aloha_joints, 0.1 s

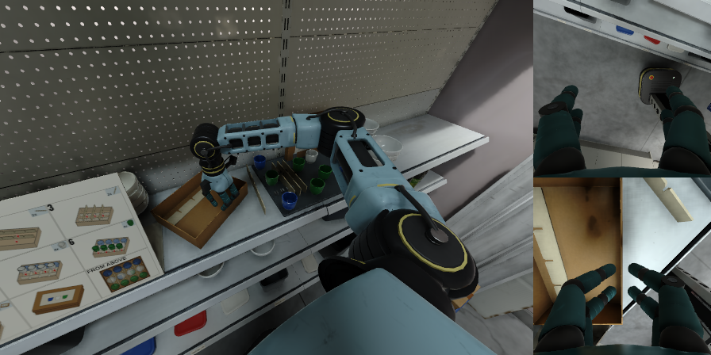R joints 95 48 -97 103 -88 86 34, 477 -193 96, 0 0 -100, -94 -33 0, 15, tips 18 -16 131, 19 16 131, -19 16 131, -19 -17 131. L joints 128 104 -120 120 -93 101 -71, 342 441 124, 0 0 -100, 0 -100 0, 112, tips 19 66 131, 19 -66 131, -19 -66 131, -19 66 131. Torso joints 788. Base. Head -42 43. Camera 115 -54 543, 54 -49 -69, -67 -74 0
[2.234, 1.807, -2.086, 2.096, -1.629, 1.758, -1.248, 1.00, 0.019, 0.066, 0.131, 0.019, -0.066, 0.131, -0.019, -0.066, 0.131, -0.019, 0.066, 0.131, 1.654, 0.842, -1.698, 1.789, -1.534, 1.496, 0.602, 0.13, 0.018, -0.016, 0.131, 0.019, 0.016, 0.131, -0.019, 0.016, 0.131, -0.019, -0.017, 0.131, 0.788, 0.000, 0.000, 0.000, -0.733, 0.756]

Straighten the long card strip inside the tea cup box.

[2.234, 1.806, -2.086, 2.096, -1.629, 1.758, -1.247, 1.00, 0.019, 0.066, 0.131, 0.019, -0.066, 0.131, -0.019, -0.066, 0.131, -0.019, 0.066, 0.131, 1.616, 0.842, -1.716, 1.781, -1.568, 1.448, 0.604, 0.14, 0.018, -0.015, 0.131, 0.019, 0.016, 0.131, -0.019, 0.016, 0.131, -0.019, -0.017, 0.131, 0.788, 0.000, 0.000, 0.000, -0.733, 0.756]
